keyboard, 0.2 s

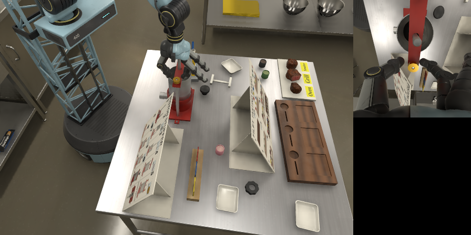R -19 746 768, 0 100 0, 99 0 -13, 38, tips 0 -32 176, 30 124 157, 0 29 178, -30 121 160. Base. Camera 1024, -2 81 59, 100 2 0

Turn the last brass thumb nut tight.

> a5 s35 x1
